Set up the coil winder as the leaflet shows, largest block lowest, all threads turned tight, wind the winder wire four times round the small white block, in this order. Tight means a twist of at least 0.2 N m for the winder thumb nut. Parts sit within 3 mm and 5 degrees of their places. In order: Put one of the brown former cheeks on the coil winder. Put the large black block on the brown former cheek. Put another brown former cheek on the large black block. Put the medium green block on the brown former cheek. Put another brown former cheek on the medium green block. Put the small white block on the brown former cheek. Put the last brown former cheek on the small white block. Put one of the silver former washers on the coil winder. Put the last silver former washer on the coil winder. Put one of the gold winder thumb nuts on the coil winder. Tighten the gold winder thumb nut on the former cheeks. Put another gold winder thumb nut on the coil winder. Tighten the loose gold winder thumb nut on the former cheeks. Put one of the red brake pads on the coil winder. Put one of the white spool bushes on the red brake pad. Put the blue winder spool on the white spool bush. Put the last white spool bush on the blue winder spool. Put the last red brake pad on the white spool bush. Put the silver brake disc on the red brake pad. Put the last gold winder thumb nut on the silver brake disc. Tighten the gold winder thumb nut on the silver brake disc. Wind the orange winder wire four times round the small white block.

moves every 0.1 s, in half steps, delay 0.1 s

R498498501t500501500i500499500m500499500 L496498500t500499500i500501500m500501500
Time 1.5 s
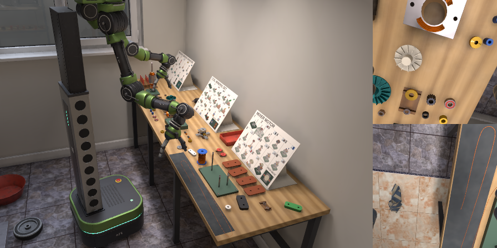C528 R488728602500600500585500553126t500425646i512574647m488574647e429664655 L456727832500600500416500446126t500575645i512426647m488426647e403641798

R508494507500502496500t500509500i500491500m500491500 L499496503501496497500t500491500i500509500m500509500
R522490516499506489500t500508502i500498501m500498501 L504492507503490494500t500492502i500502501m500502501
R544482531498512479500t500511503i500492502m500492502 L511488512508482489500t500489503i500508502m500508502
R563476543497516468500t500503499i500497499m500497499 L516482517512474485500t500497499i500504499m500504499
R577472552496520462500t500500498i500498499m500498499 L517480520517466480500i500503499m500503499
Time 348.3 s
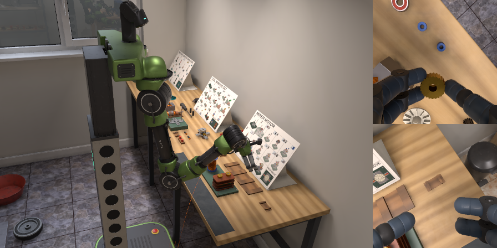C528 R582703542550587502492507401038t500472629i512527631m488527631e491715530 L442738812500600500412500547019t500518645i512482647m488483647e446673716

R500448496e498446505 L499442489e496408522
R501450497e497446506 L499444489e497408524
R499450498e497446506 L499444489e497406524
R499448498e498446505 L497440490e496408522
R498448496e498446505 L496440488e496408522
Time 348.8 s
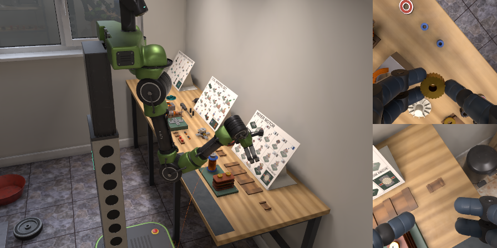C528 R582692542550587502492507401038t500472629i512527631m488527631e491704530 L442727812500600500411500547019t500518645i512482647m488483647e446662715

R500450496e497446506 L496442488e496408522
R500448496e498446505 L498442488e496406522
R500450496e497446506 L498444488i500508497e497406524
R498448496e497446506 L498442488e497406524
R498448496e497446506 L496442488e497406524
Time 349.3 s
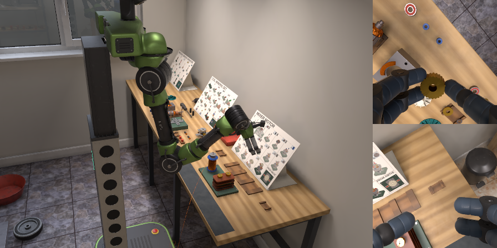C528 R582681542550587502492507401038t500472629i512527631m488527631e491693530 L442716812500600500411500547019t500518645i512482647m488483647e446651715

R498448496e497446506 L497440490e497404524
R500446496e499446507 L496440488e497406524
R500446496e499446507 L498440488e497404524
R500448496e499444507 L498440488e497404524
R500448496e497446506 L498442488e498402526
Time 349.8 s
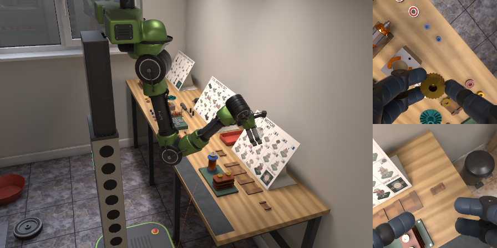C528 R582670542550587502492507401038t500472629i512527631m488527631e491682530 L442705812500600500411500547019t500518645i512482647m488483647e446641715

R500448496e497446506 L497440490e498402526
R498448496e497446506 L496442488e496404527
R499454498e493448508 L496446488e496402527
R498462496e487450509 L496454488e497400529
R500474496e489460508 L498466488e497412529
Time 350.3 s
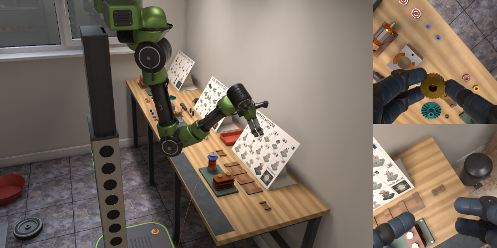C528 R582659542550587502492507401038t500472629i512527631m488527631e491671530 L442694812500600500412500547019t500518645i512482647m488483647e446630715

R500484496e492476506 L499476489e497428529
Le496444527
L498492488
hold
hold
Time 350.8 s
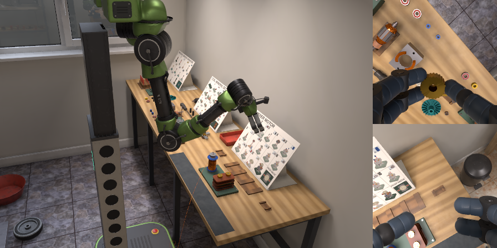C528 R582656542550587502492507401038t500472629i512527631m488527631e490666530 L442690813500600500411500547019t500518645i512482647m488483647e447624716

hold
L500494487502500499500
L519496488506498495500
L544500493513494491500
L578506498519488485500
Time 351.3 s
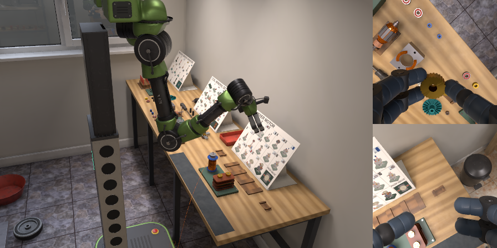C528 R582655542550587502492507401038t500472629i512527631m488527631e490666530 L443691813501600501411501546019t500518645i512482647m488483647e447624715

L606510501526484480500
L627514497527482474500
L637514494530480471500
L640510492529478469500
L640510487528476467500
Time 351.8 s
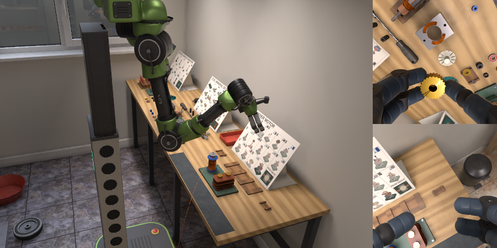C528 R582655542550587502492507401038t500472629i512527631m488527631e490666530 L467693814515597519407507536019t500518645i512482647m488483647e453629711

L640506483527476465500
L639506477526476464500
L639502472525476462500
L636500467522474461500
L633496462520474460500
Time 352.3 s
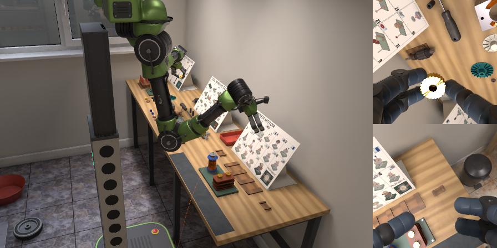C528 R582655542550587502492507401038t500472629i512527631m488527631e490666530 L496695812532586540406525523019t500518645i512482647m488483647e462635703

L629496457520474460500
L625494455517474459500
L620496448514474459500
L615492444512474458500
L610494438512472458500
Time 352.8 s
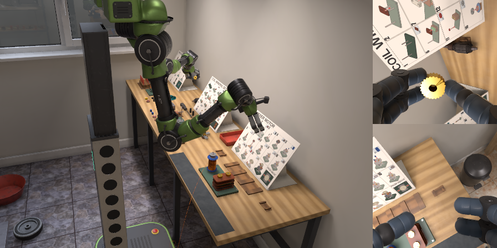C528 R582655542550587502492507401038t500472629i512527631m488527631e490666530 L523694805545569557413548510019t500518645i512483647m488483647e469640694

L603492434509472457500
L596494429506472456500
L591492428503472458500
L586494423501472459500
L581494421500472457500
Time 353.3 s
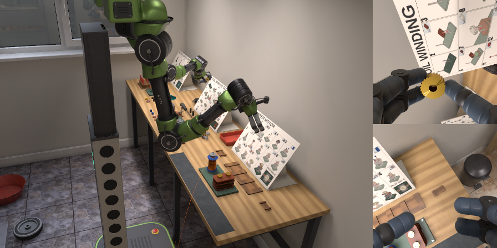C528 R582655542550587502492507401038t500472629i512527631m488527631e490666530 L543693792550552570430572497019t500518645i512483647m488483647e473645684

L575496415498472458500
L569496412496472457500
L563500408492472459500
L557502407490472460500
L551504403490472460500
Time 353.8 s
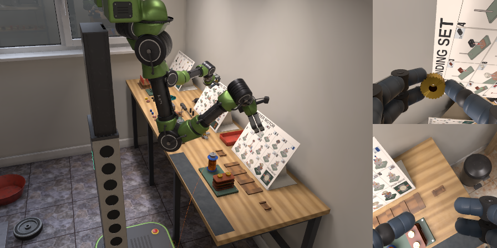C528 R582655542550587502492507401038t500472629i512527631m488527631e490666530 L558692776548539578456588483019t500518645i512483647m488483647e476650674

L547506401488470459500
L542508399486470460500
L538510396482470462500
L532514393480472463500
L526516391479472464500
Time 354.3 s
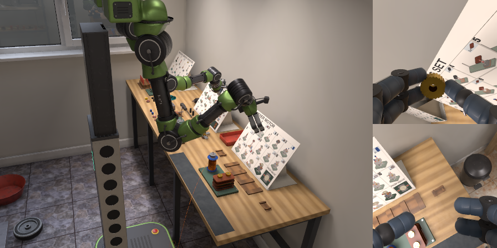C528 R582655542550587502492507401038t500472629i512527631m488527631e490666530 L567693756541535584486594468019t500518645i512483647m488483647e476654664

L521520390478472466500
L518520389476470467500
L515522386474470468500
L511524383473470469500
L507528381471472470500
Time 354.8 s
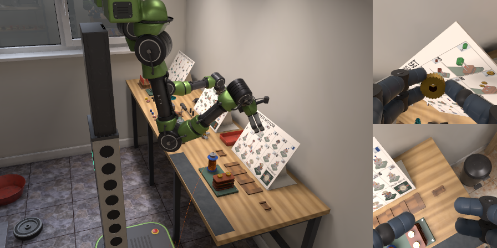C528 R582655542550587502492507401038t500472629i512527631m488527631e490666530 L571698734532541586516587453019t500518645i512483647m488483647e474657655

L502530379469472471500
L499530378468472474500
L494530377466472475500
L493532375466472477500
L489532372464472478500
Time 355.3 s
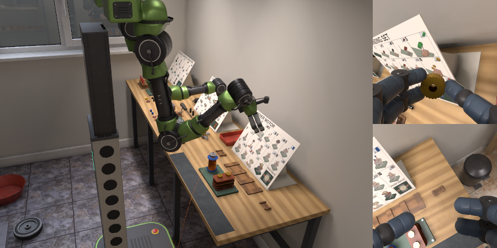C528 R582655542550587502492507401038t500472629i512527631m488527631e490666530 L571704710524554581542569441019t500518645i512483647m488483647e470661648

L487534371463472481500
L483532369461472482500
L478532367460472485500
L475530366459472486500
L470530365458474488500
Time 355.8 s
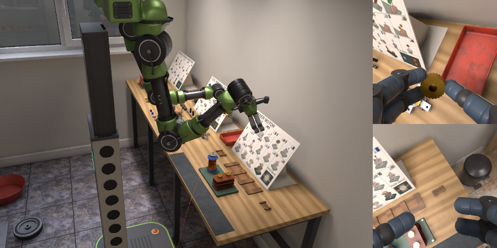C528 R582655542550587502492507401038t500472629i512527631m488527631e490666530 L568711684517571568562546437019t500518645i512483647m488483647e464663641

L468528366457474491500
L465528365457474491500
L462526364456474494500
L460524363457474495500
L457520362456474498500
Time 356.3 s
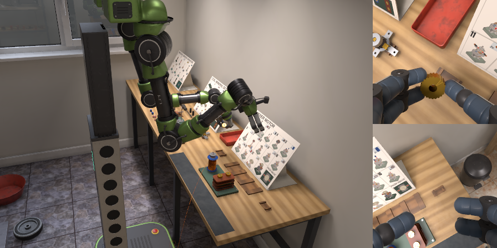C528 R582655542550587502492507401038t500472629i512527631m488527631e490666530 L561717657511588547576523439019t500518645i512483647m488483647e457665637

L453516362455474501500
L449514364455474501500
L447512365454476504500
L446508372457476504500
L448504383461480507500
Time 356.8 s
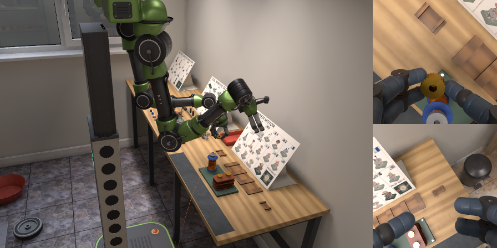C528 R582655542550587502492507401038t500472629i512527631m488527631e490666530 L551720629505598519586506450019t500518645i512483647m488483647e449667635

L454502404467482506500
L466502427476488506500
L479500457484492504500
L491502478
hold
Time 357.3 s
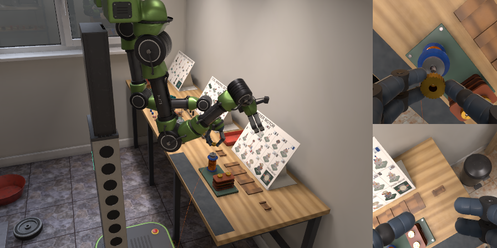C528 R582655542550587502492507401038t500472629i512527631m488527631e490666530 L544720613500600500591500458019t500518645i512483647m488483647e444667635

Lt500493498i500509497
hold
hold
L498514496
L498528496
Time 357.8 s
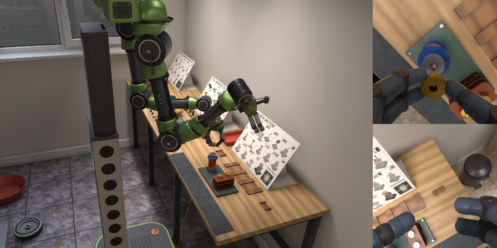C528 R582655542550587502492507401038t500472629i512527631m488527631e490666530 L544720612500600499591500458019t500518646i512483647m488483646e444667635

L498540496
L498542496502500499500
L498538496
L498530496
hold
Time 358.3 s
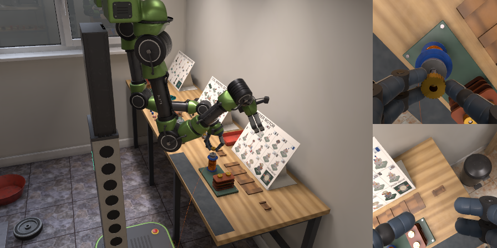C528 R582655542550587502492507401038t500472629i512527631m488527631e490666530 L543727612500600500591500458019t500518646i512483647m488483646e444667635

hold
hold
L499502498
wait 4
L500504496
L500508496
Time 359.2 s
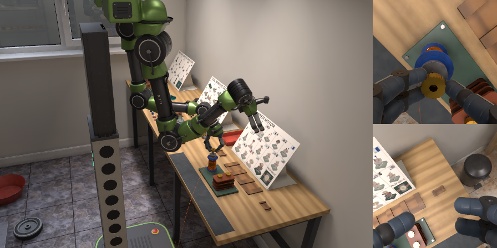C528 R582655542550587502492507401038t500472629i512527631m488527631e490666530 L543729612500600500591500458019t500518646i512483647m488483646e444667635

L500512496
L499514498
L499514498
L499514498
hold
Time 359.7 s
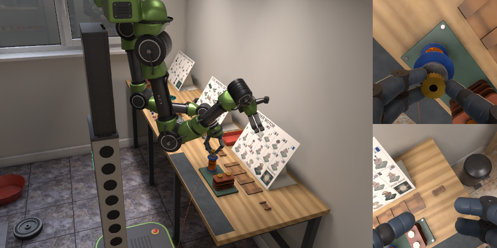C528 R582655542550587502492507401038t500472629i512527631m488527631e490666530 L543731612500600500591500458019t500518646i512483647m488483646e444667635

hold
hold
hold
L498500496500540500500t500496499i500504499m500503499
L497498495501580502500t500499500i500501500m500500501
L497498495500616500500t500500499i500499500m500499500
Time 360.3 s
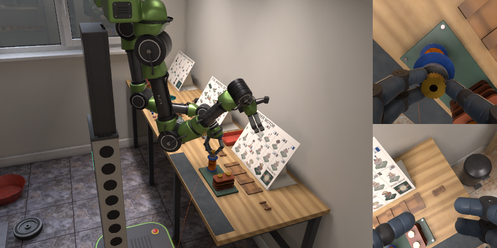C528 R582655542550587502492507401038t500472629i512527631m488527631e490666530 L543732612500600500589500455019t500519646i512483647m488483646e444667635

L499500494500630500500t500499500
L500500496497636499500i500501500
L500500496497638499500
L500500496498638501500
L500500496498638501500t500498499i500503499m500501500
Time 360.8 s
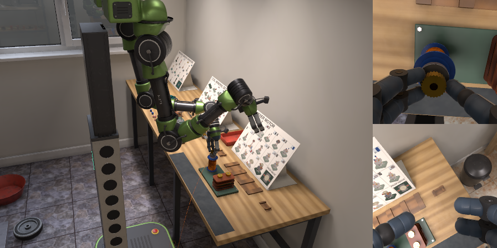C528 R582655542550587502492507401038t500472629i512527631m488527631e490666530 L543732612500600501524501403022t500520646i512481647m488482647e454666635

L500500496500638500500
L499500498500632500500t500502499i500501498m500498500
L500500496501596502500t500504499i500499498m500496499
L500500496499548503500t500505500m500496500
L500502496501480502500t500503500i500498499
